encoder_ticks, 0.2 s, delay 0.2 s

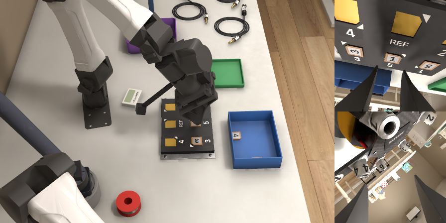R joints -53 -34 145 40 28 -23, 275 -350 123, 84 34 -42, -8 85 53, 75. L joints 36 -12 137 25 104 23, 306 148 43, 54 -10 -84, 17 99 -1, 39. Camera 131 -604 877, 9 68 -73, 98 -18 -4
1443,1663,3700,2504,2371,1790,75,2461,1908,3606,2329,3228,2308,39

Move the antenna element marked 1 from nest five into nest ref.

1443,1663,3700,2504,2371,1790,75,2461,1932,3628,2291,3228,2303,39
